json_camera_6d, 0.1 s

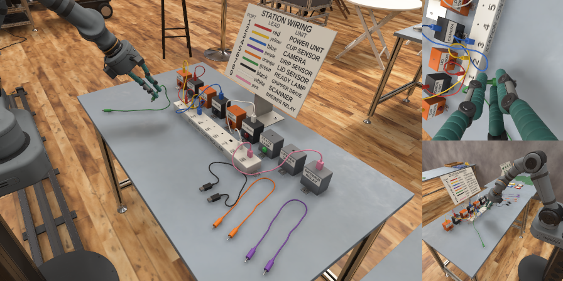R -200 -174 1057, 50 53 68, 11 74 -66, 17. Base. Camera 694, 0 -78 -62
{"arm": {"position": [-0.200, -0.174, 1.057], "rotation": [0.861, -0.405, -0.308, 0.112, 0.742, -0.661], "gripper": 0.017}, "base": [0.000, 0.000, 0.000]}

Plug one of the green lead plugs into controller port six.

{"arm": {"position": [-0.168, -0.158, 1.043], "rotation": [0.787, -0.412, -0.460, 0.119, 0.832, -0.542], "gripper": 0.000}, "base": [0.000, 0.000, 0.000]}
